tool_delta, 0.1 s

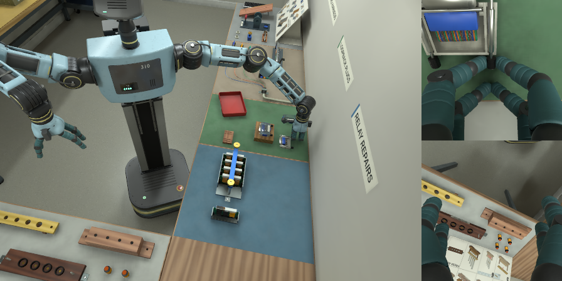R -463 720 534, 0 100 0, 95 0 31, 112, tips 19 -66 131, 19 66 131, -19 66 131, -19 -66 131. L 477 1033 855, 10 100 -2, 21 0 98, 5, tips 19 10 131, 19 -11 131, -19 -7 130, -19 5 131. Base. Camera 1051, 3 78 62, 100 -4 0

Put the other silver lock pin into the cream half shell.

R500500500 L501499500500500500495t500497499i500504499m500503499r500497499 B500500500
